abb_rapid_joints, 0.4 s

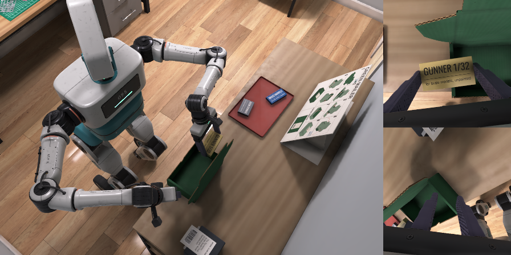R joints 110 45 -102 86 -59 75 -93, 530 -158 139, 7 42 -90, -73 -60 -33, 40. L joints 92 31 -75 103 -103 102 -103, 506 124 117, 30 5 -95, 15 -99 0, 109. Torso joints 296. Base. Camera 795 -418 1348, -28 39 -88, 79 62 2
T_ROB_R: MoveAbsJ [110.4,44.7,-101.6,86.0,-59.4,74.7,-93.4], vmax, fine, tool0;
T_ROB_R: g_MoveTo 40.0;
T_ROB_L: MoveAbsJ [92.0,30.7,-75.4,103.0,-102.6,101.8,-102.5], vmax, fine, tool0;
T_ROB_L: g_MoveTo 108.6;
Set_torso [296.0];
Set_base [0.0,0.0,0.0];

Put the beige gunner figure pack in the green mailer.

T_ROB_L: MoveAbsJ [92.4,15.7,-77.9,91.6,-105.0,99.0,-103.5], vmax, fine, tool0;
T_ROB_L: g_MoveTo 105.7;
Set_base [0.1,0.0,0.0];
